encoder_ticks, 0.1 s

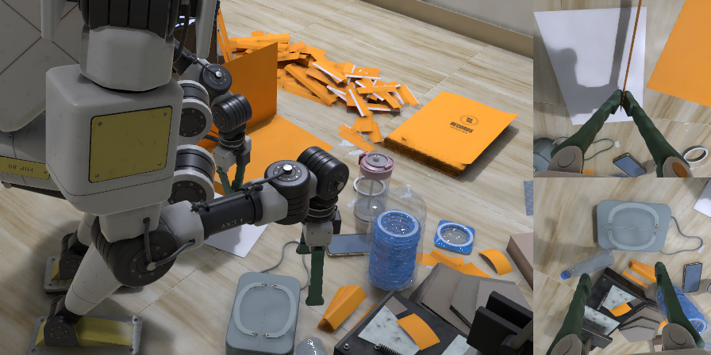R joints 39 4 -28 102 -8 -93 36, 459 -125 206, -1 0 -100, 0 100 0, 124. L joints 27 26 -26 90 -19 -58 8, 335 310 61, 3 4 -100, 68 73 4, 0. Torso joints 12. Camera 251 -1063 1177, 10 79 -61, 99 -9 3
2494,2090,1734,3204,1960,993,2452,124,2356,2345,1749,3072,1834,1389,2135,0,12

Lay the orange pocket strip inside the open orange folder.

2494,2090,1734,3205,1960,992,2452,124,2360,2374,1810,3036,1734,1444,2120,0,12
